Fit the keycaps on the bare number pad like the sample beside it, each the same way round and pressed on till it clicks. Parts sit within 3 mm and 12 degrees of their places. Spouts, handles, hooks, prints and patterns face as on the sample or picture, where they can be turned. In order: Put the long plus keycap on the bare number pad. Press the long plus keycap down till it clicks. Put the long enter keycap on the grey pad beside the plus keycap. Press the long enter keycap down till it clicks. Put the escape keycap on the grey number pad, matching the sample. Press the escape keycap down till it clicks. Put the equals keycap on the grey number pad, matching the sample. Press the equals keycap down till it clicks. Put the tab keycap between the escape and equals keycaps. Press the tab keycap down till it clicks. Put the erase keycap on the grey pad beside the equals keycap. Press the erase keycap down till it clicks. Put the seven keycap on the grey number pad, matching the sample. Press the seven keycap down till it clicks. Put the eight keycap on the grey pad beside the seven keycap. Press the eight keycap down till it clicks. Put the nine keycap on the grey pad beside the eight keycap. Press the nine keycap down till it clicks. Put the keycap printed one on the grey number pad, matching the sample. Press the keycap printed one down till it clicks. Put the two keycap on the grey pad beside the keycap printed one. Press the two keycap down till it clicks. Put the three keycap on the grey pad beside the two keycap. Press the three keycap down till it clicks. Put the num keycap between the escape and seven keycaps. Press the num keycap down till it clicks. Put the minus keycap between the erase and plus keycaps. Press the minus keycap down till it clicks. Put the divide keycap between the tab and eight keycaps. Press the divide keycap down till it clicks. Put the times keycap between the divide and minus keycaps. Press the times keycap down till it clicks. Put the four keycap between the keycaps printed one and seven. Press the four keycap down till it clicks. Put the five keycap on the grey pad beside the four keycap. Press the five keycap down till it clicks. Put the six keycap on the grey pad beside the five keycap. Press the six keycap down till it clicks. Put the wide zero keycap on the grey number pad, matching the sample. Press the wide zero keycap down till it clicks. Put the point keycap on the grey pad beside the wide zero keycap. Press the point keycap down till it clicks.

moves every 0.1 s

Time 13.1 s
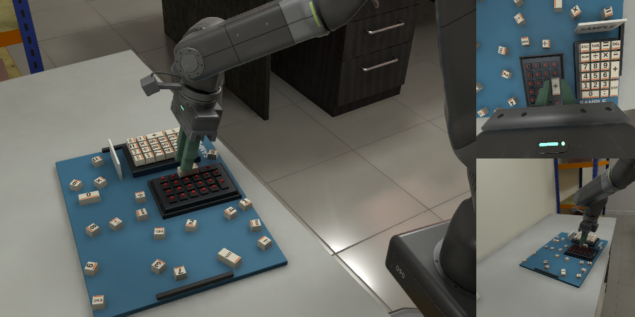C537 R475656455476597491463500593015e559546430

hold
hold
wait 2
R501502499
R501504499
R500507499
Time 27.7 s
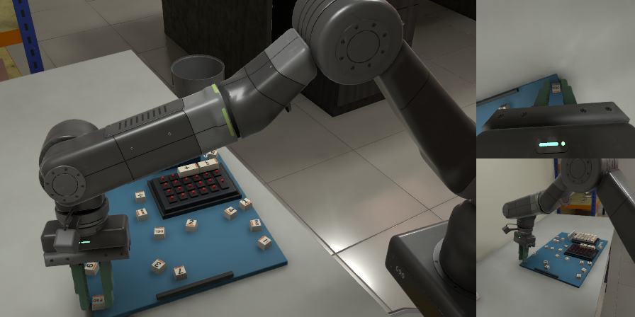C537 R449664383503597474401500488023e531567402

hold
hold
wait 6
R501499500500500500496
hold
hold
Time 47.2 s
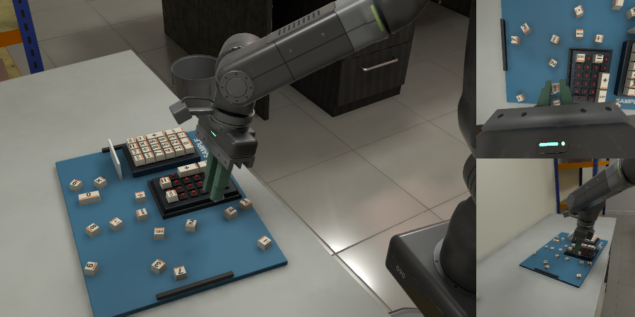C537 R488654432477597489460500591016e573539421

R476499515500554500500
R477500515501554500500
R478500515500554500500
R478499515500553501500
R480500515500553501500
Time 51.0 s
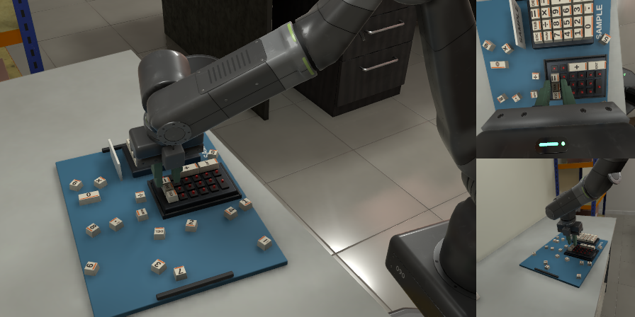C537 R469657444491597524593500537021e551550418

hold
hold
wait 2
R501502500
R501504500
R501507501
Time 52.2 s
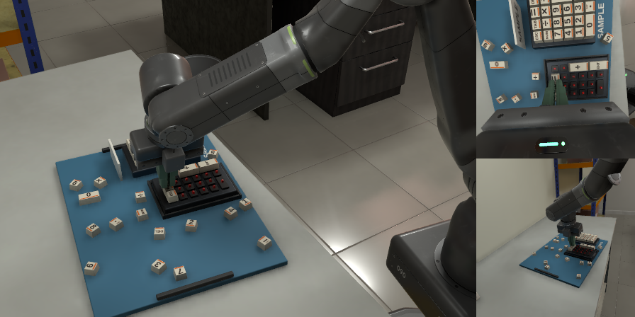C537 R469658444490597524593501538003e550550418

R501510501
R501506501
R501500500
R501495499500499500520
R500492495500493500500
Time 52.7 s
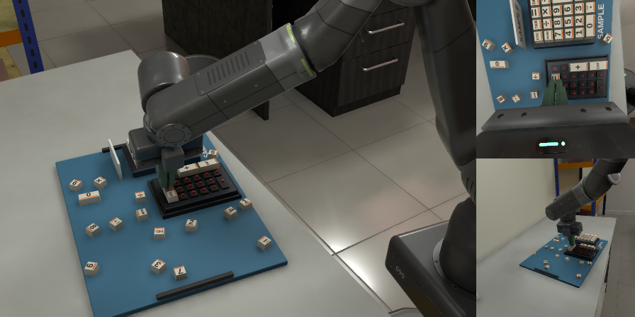C537 R469657444490597524593500538003e550550418

R499491490500485500500
R497493481500471500500
R496496472500459501500
R496500468500453501500
R496503468500453500500
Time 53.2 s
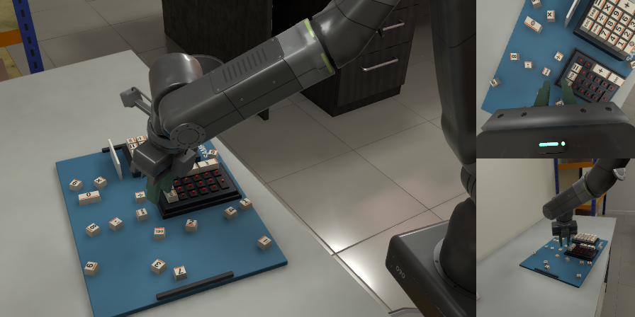C537 R467655431477597513550500587023e555547416

R497507469500456500500
R497508472500460500500
R499507480500470500500
R500506488500482500500
R500503494499492500500
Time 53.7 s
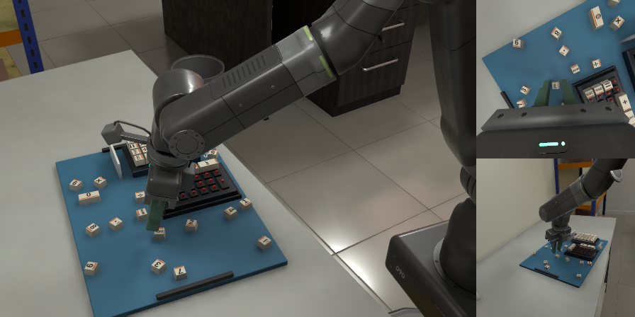C537 R465659420474597500497500600023e555548414

R500500498499497500500
R501499500
hold
R501500500
R501504500500501500500
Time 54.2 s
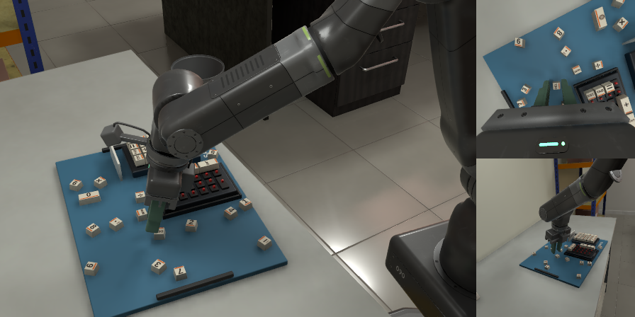C537 R465660420474597499496500600023e554548414

R502508500500502500500
R502509500
R501508500
R501506500
R501503500
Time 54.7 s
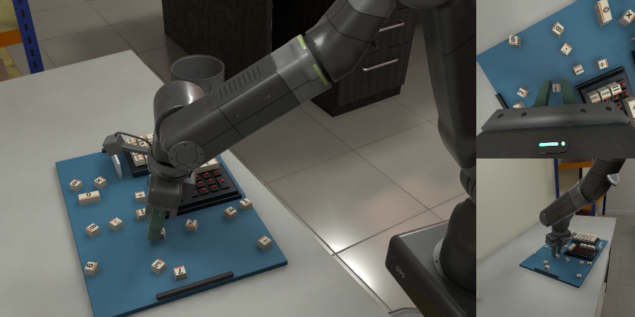C537 R465664420474597499498500600023e552549413

hold
hold
R501499500500500500489
hold
hold
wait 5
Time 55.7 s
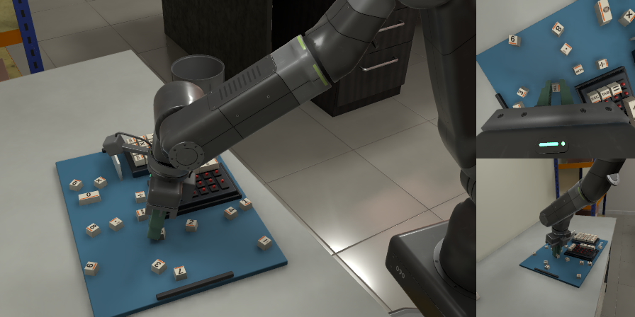C537 R465664420474597499498500600016e552549413

R501492500
R501485501500501500500
R501480507501507501500
R500480515501515500500
R500482528500528500500
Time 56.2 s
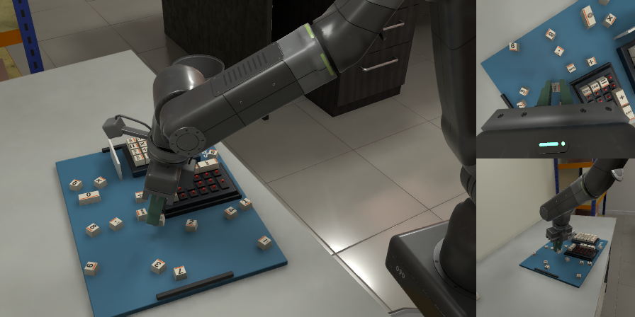C537 R465657423474597502508500600016e556547414

R500487539500540500500
R501493544500546500500
R501498544500547500500
R501500541501544500500
R502499536501539500500
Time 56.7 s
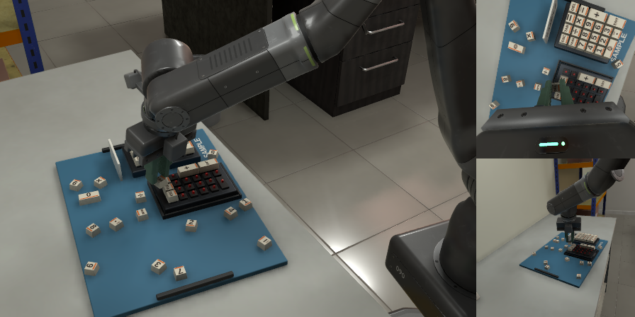C537 R465654445484597519577500564016e552549419

R502499526501529501500
R502499516500518501500
R502499507500509500500
R501499502
hold
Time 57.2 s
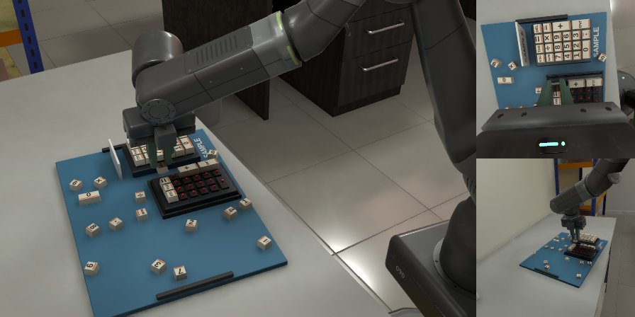C537 R465654453491597524593500537016e549551422

hold
R501504499
R501508499
R501510500
R501508500
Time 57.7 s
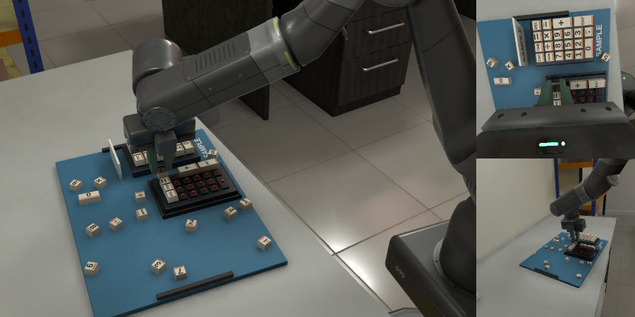C537 R465657453491597524593500537016e547552422

R501505500
R501503499500500500510
R501501499500500500505
hold
R501500500
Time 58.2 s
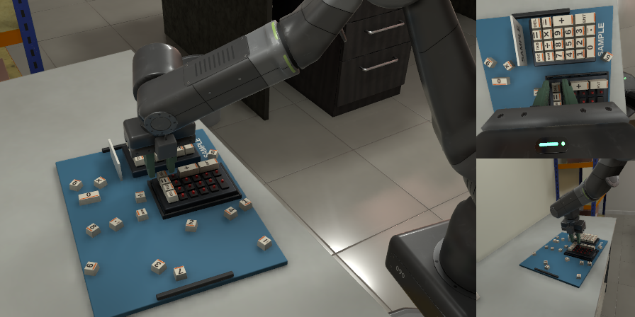C537 R465659453491597524593500537026e547552422

hold
hold
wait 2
R501495500
R501492500500500500486
R501493500
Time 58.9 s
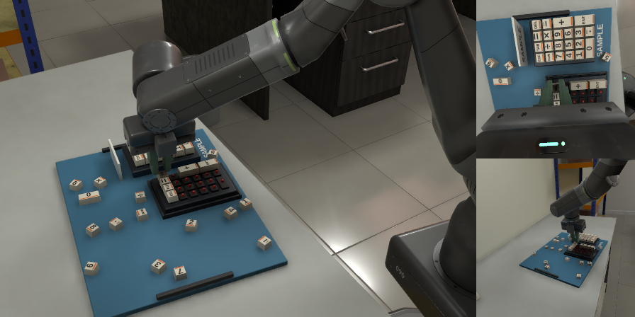C537 R465657453491597524593500537012e547552422

hold
hold
hold
R501501500
R501504500
R501507500
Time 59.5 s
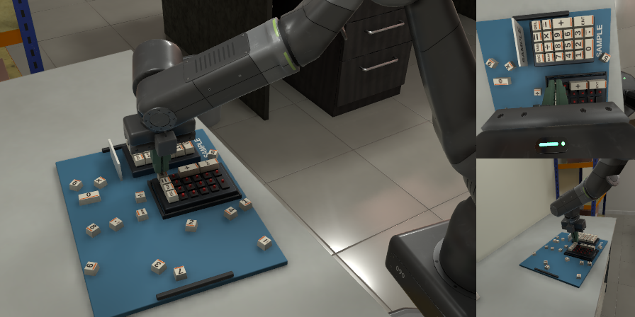C537 R465657454491597524593500537003e547552422

R501508500
R501511500
R501514500500500500500
R501514500
hold
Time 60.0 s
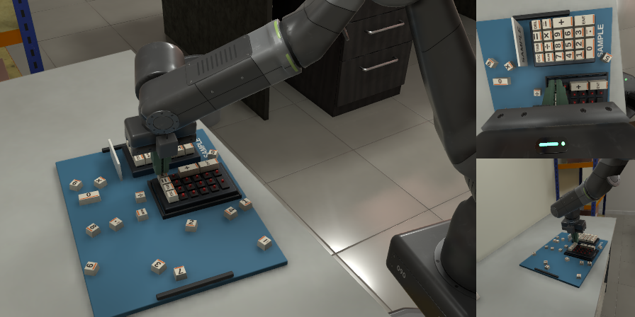C537 R465658454489596524593501538003e547552422

hold
R501510500
R501506500
R501500500
R501495498500499500520
R503494491500493500500
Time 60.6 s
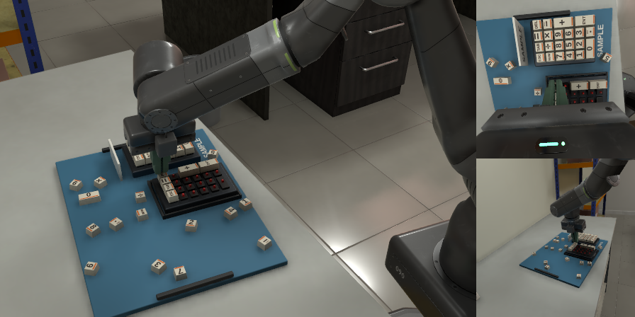C537 R465657453490597524592500539003e547552422

R505496481500485500500
R507498464500472500500
R508499450500460500500
R510499443500455500500
R511499442500454500500
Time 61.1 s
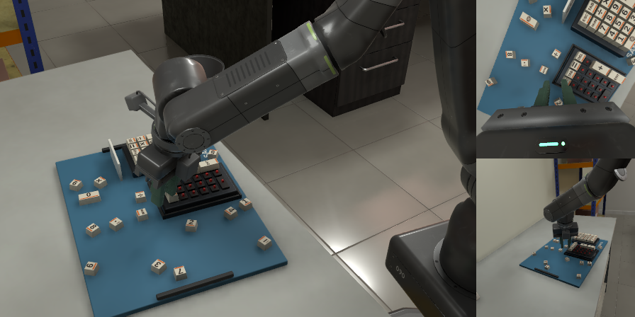C537 R469657430478597514551499586023e556547415

R511500442500454500500
R512502442499455500500
R512504445499457500500
R511505451499462500500
R508504465500472500500
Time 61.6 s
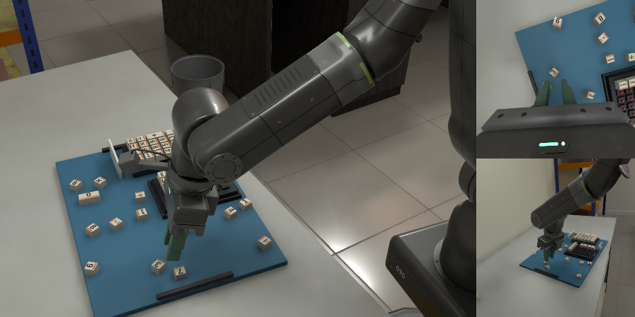C537 R474658404474597496482500598023e562545408

R505503478500483500500
R503501490499492500500
R502500497499497500500
hold
hold
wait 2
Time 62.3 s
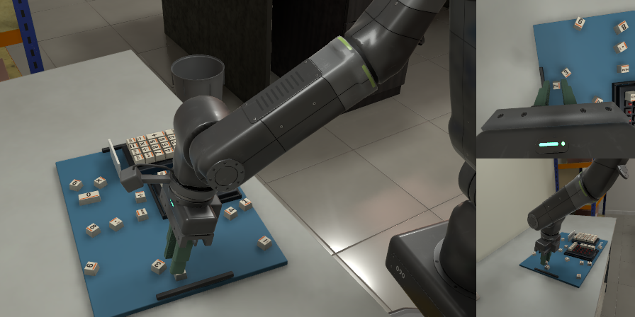C537 R475659398475597491466500594023e562545407

R500504500500501500500
R500509500
R501510500500501500500
R501508501
R501505501
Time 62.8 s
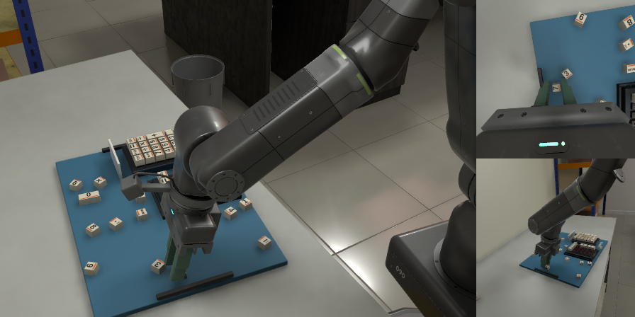C537 R475663398475597492468500595023e560546406

R501503500
hold
hold
R501499501500500500490
hold
hold
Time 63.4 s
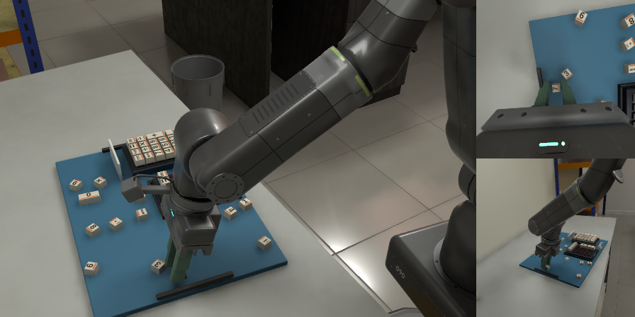C537 R475664398476597492468500595016e559546406

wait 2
R501500500500500500497
R501500500500500500497
hold
R501499500500500500497
R501498500500500500497
R501492500500500500497
R501485501500501500500
R501481507500507500500
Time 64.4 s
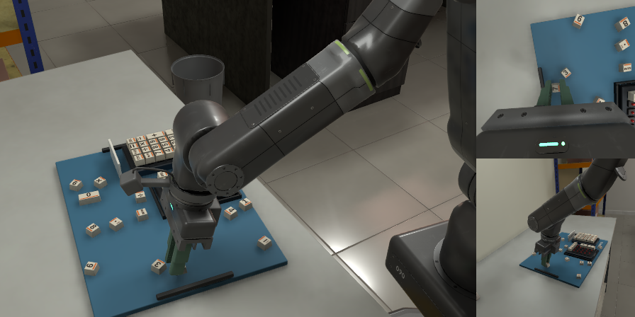C537 R475660398476597492469500595016e561545407

R501480516500515500500
R502483530500528501500
R504487542500539500500
R504493548500545500500
R504497549501546500500
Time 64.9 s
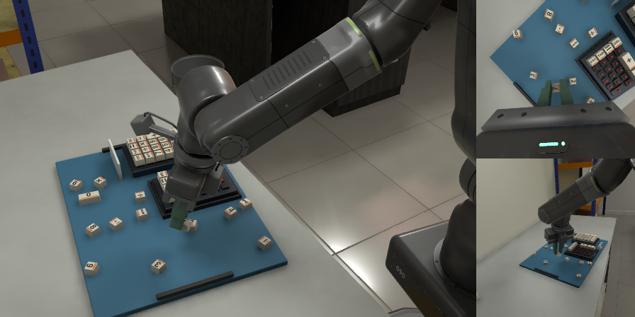C537 R477654418476597508531501595016e566543411

R505500548501546500500
R506500547500545500500
R506500544500543500500
R506499539501538500497
R505499528501528500497
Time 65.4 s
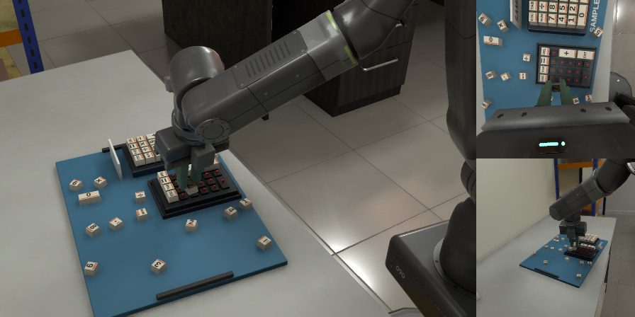C537 R479654441488597523588500547016e561544417

R504499517500518500497
R502499507500508500497
R501499502501502500497
R501499500501500501497
hold
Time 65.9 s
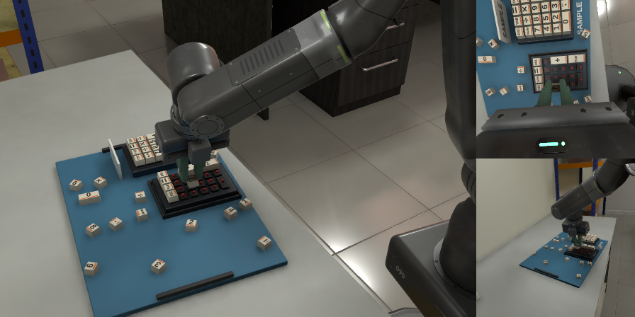C537 R480654444490596524593500537016e560545418

R501499499500500500497
R501500499500500500497
R501500500500500500497
R501499500500500500497
hold
R501500500
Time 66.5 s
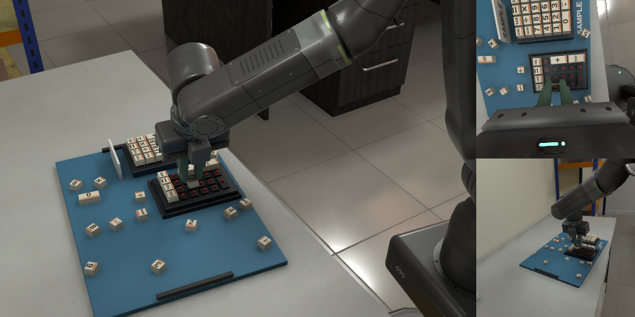C537 R480654444491597524593500537016e560545418

R501504500
R502508500500500500497
R502509500500500500497
R501508500500500500497
R501506499500500500497
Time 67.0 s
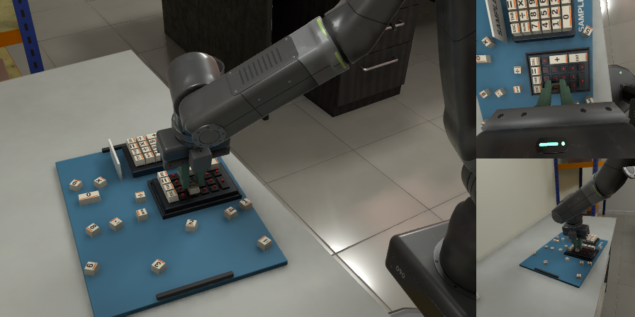C537 R480658444491597524593500537016e558546418

R501504499500500500510
R501501500500500500505
hold
hold
hold
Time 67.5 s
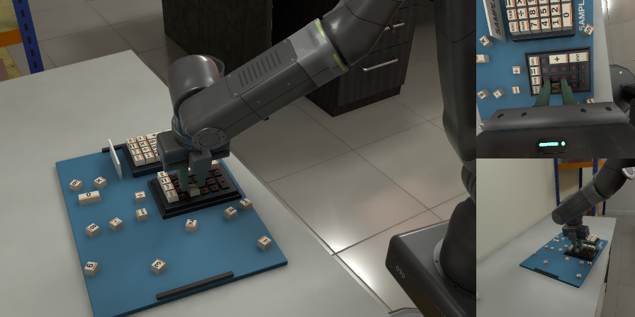C537 R480659444491597524593500537021e557546418

hold
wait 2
R501495499
R501492499500500501486
R501493500
R501497500
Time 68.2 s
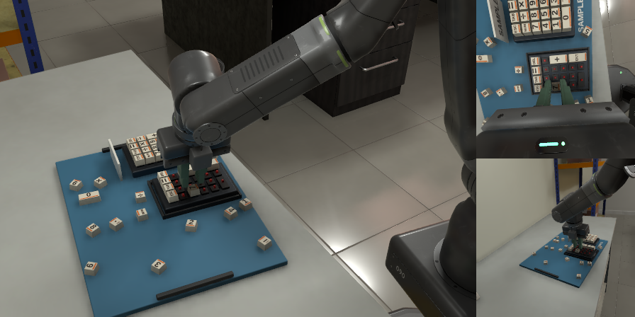C537 R480657444490597524593500537018e559545418

hold
hold
R501502500
R501505500
R501507500
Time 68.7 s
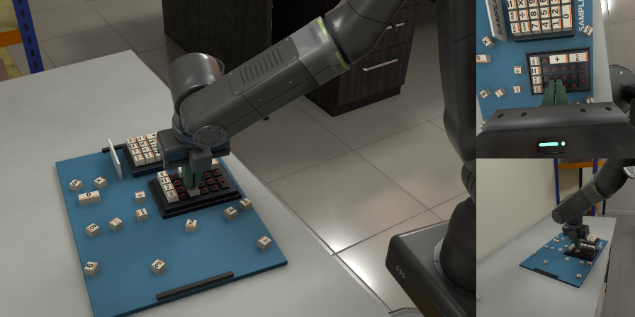C537 R480658444490596524593500537003e558546418

R501508500
R501511501
R501514501
hold
hold
R501510500
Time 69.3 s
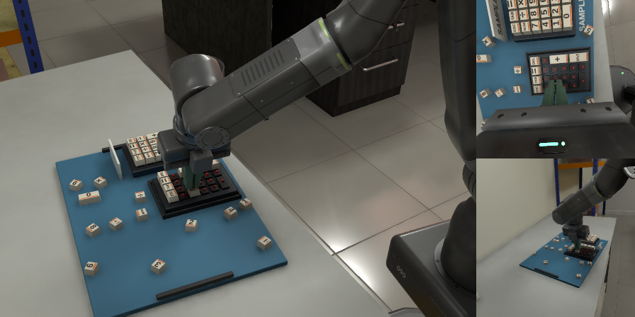C537 R480658444489596524593501537003e558546418

R501506500
R501500500
R500495499500500499520
R495494497500498500500
R487496493500495500500
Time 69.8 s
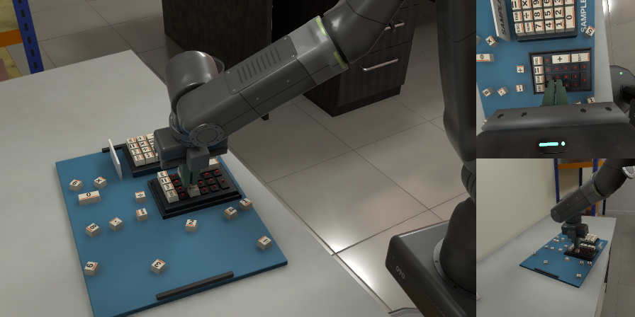C537 R478656443490597524592500539011e558546417

R474499487500491500500
R462499482500487500500
R457500480500485500500
R456500480500485500500
R457501480500485501500
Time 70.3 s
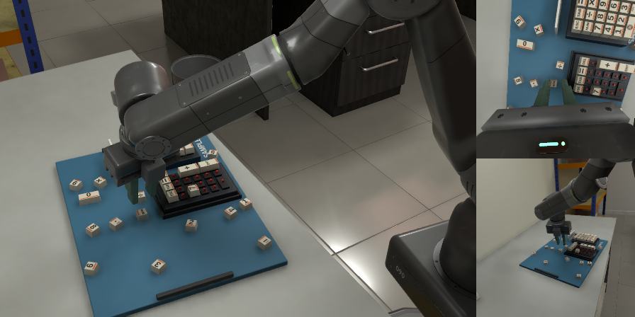C537 R459657434486597521582499558023e546553414

R458502480500485501500
R460503482499486501500
R464504483499488500500
R475504488500491500500
R485503492500494501500
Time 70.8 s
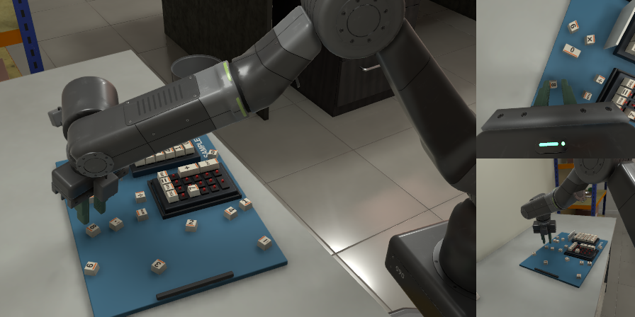C537 R439659425481597517565500576023e534563410

R494501497
R499500499
R501499500500500500500
hold
R501500500
R501504500
R501508500500501500500
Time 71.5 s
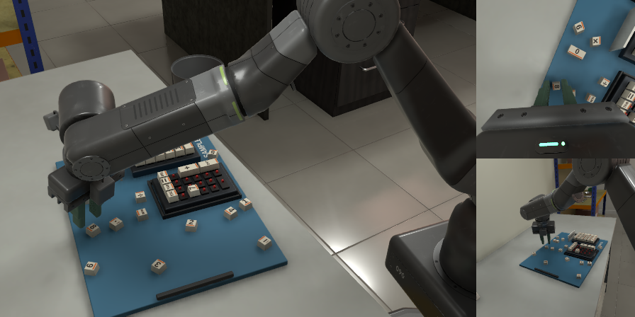C537 R438661424480597516564500577023e533564410

R501509500
R501508499
R502505500
R501503500
hold
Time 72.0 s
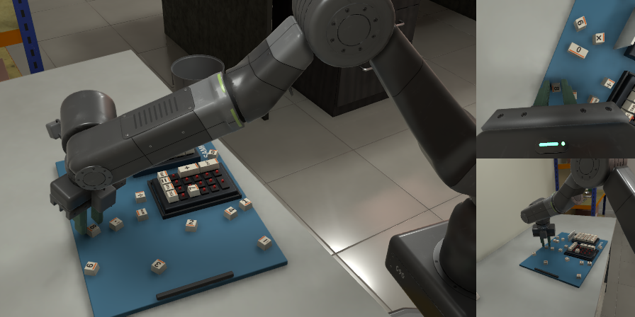C537 R438664424481597517565500576023e531566410

hold
R501499500500500500489
hold
hold
hold
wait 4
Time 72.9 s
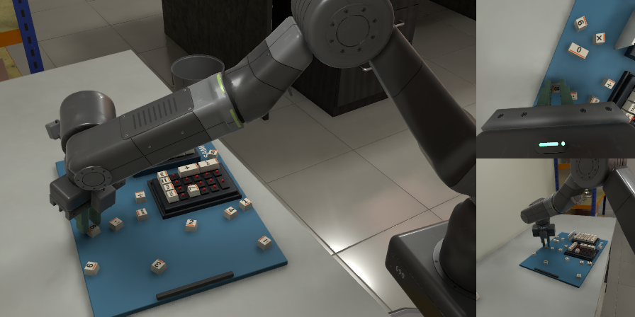C537 R437664424481597517565500576016e531566410

R501492499
R502484500500499500500
R505479501500493501500
R508480504500485501500
R515483507500471500500
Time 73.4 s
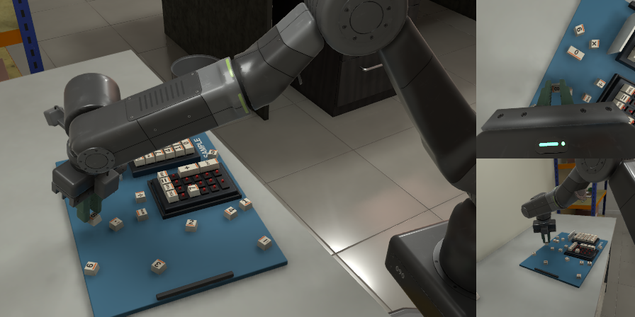C537 R439657425478597514556500583016e536561411

R521487509500459499500
R524492510500453500500
R525496510500452500500
R526499511500452500500
R527499511500452500500
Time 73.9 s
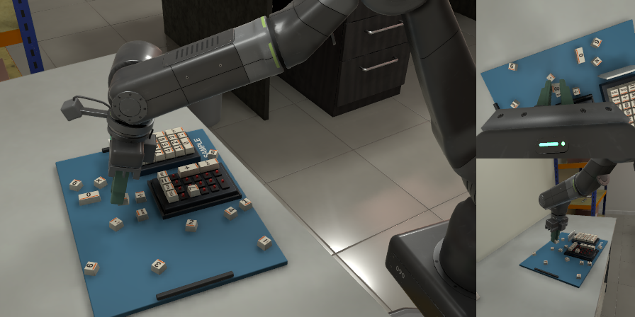C537 R450653430474597496486500599016e546553419

R527499510500452500500
R528499510500451500500
R529499511501451500500
R529499512501452500500
R529500512500452500500
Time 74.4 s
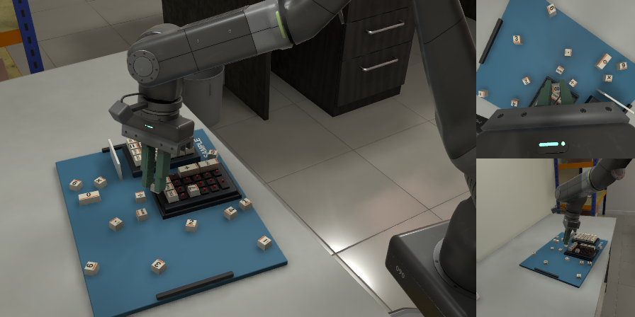C537 R464653436486597478414500551016e550550426

R529500513500452500500
R528499513500455500500
R525499512500460500500
R518499509500470500500
R511499505501481500500
